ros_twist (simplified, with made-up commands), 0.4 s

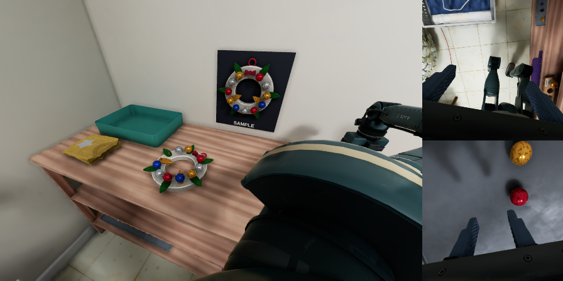R -46 -754 94, 1 1 -100, -84 -55 -1, 46. L 362 206 346, 0 0 -100, 0 -100 0, 110. Base. Head -50 35. Camera 86 -67 504, 53 -63 -57, -77 -64 0

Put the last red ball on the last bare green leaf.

right_twist: {linear: {x: -0.094, y: -0.072, z: -0.063}, angular: {x: 0.00, y: 0.01, z: -0.09}}
right_gripper: {position: 0.046}
left_twist: {linear: {x: 0.000, y: 0.000, z: 0.000}, angular: {x: 0.00, y: 0.00, z: 0.00}}
left_gripper: {position: 0.110}
cmd_vel: {linear: {x: 0.000, y: 0.000}, angular: {z: 0.000}}
head: {pan: 0.00, tilt: 0.00}
